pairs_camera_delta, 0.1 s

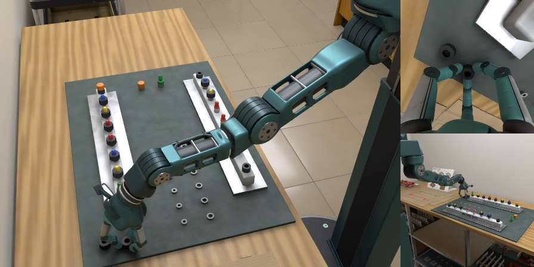R -178 262 1097, -6 77 64, 94 -17 30, 23, tips 0 -19 152, 18 10 152, -17 10 151. Base. Camera 1804, 0 -75 -66

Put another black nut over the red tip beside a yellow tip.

position x=+0 y=-1 z=-1 rotation rx=+0.0 ry=+0.1 rz=+0.0 grip=-14 thumb thumb_x=+0 thumb_y=+12 thumb_z=-5 index index_x=-16 index_y=-9 index_z=-8 middle middle_x=+15 middle_y=-8 middle_z=-8 | base forward=+0 left=+0 turn_left=+0.0
